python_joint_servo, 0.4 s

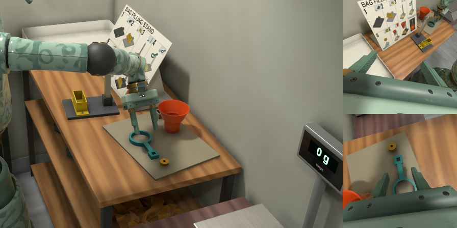R joints 97 15 -119 75 110 -108 2, 555 -214 80, 8 -56 -82, -99 -13 -1, 55. L joints -49 52 83 125 145 -94 165, 309 448 308, 59 -50 -63, -67 -74 -4, 110. Torso joints 308. Camera 103 -1533 1003, 32 79 -52, 94 -33 8
right.servo_j([1.697, 0.267, -2.079, 1.313, 1.927, -1.893, 0.027])
right.gripper.move(0.055)
left.servo_j([-0.850, 0.901, 1.454, 2.174, 2.539, -1.634, 2.888])
left.gripper.move(0.110)
torso.move(0.308)

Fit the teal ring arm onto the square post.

right.servo_j([1.668, 0.281, -2.079, 1.281, 1.892, -1.873, -0.014])
left.servo_j([-0.850, 0.902, 1.454, 2.175, 2.538, -1.633, 2.890])
